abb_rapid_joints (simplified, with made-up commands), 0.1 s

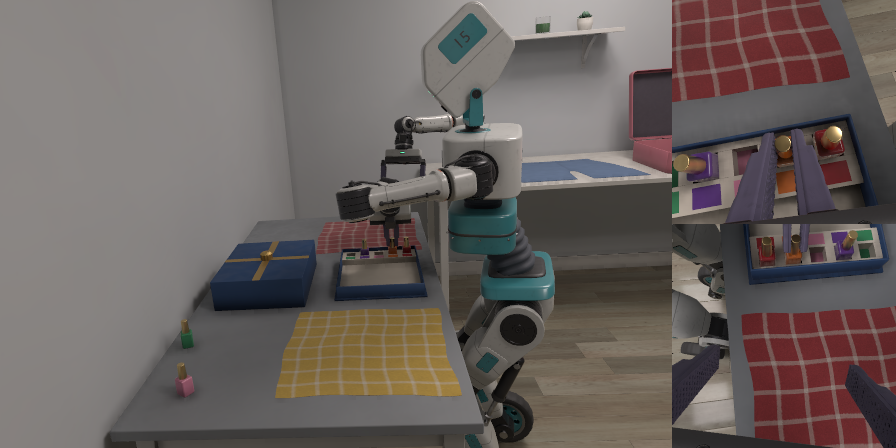R joints 132 79 -121 125 -62 78 -47, 339 -244 176, 0 39 -92, 100 0 0, 128. L joints 86 34 -99 129 -112 52 23, 334 -36 69, 11 -54 -84, -98 -21 0, 16. Torso joints 313. Base. Camera -50 1553 648, 33 -90 -29, -94 -32 -8
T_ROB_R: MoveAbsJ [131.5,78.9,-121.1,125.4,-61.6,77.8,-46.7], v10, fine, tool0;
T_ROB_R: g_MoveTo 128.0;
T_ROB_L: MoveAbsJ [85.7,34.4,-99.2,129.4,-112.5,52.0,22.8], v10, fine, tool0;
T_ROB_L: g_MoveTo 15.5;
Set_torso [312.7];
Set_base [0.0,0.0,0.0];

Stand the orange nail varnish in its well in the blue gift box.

T_ROB_L: MoveAbsJ [85.9,34.0,-99.3,129.2,-112.3,52.5,22.9], v20, fine, tool0;
T_ROB_L: g_MoveTo 30.5;
